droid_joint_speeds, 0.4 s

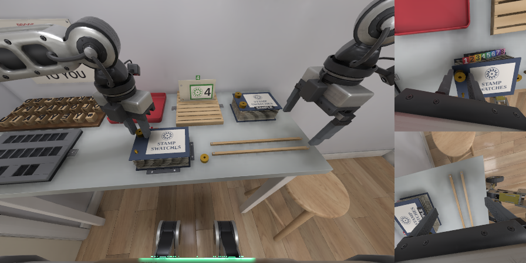R joints 131 64 -120 120 -72 88 -43, 363 -271 100, 0 0 -100, -100 -8 0, 110. L joints 101 48 -91 121 -80 92 -123, 360 159 69, 0 0 -100, -29 -96 0, 32. Torso joints 252. Base. Head 0 49. Camera 118 0 343, 66 0 -75, 0 -100 0

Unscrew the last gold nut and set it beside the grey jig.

[0.00, 0.00, 0.00, 0.00, 0.00, 0.00, 0.00, 0.00, -0.02, 0.00, 0.03, -0.01, 0.00, 0.02, -1.54, 0.89, -0.001, 0.000, 0.000, 0.000, 0.00, 0.00]
